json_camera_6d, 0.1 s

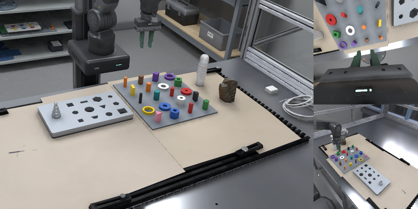R -49 -267 1675, -10 83 55, -92 13 -37, 28. Base. Camera 1732, 10 -84 -54
{"arm": {"position": [-0.049, -0.267, 1.675], "rotation": [0.378, 0.539, -0.753, -0.920, 0.131, -0.368], "gripper": 0.028}, "base": [0.000, 0.000, 0.000]}

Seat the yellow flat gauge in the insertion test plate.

{"arm": {"position": [-0.069, -0.207, 1.666], "rotation": [0.362, 0.536, -0.762, -0.926, 0.114, -0.360], "gripper": 0.028}, "base": [0.000, 0.000, 0.000]}
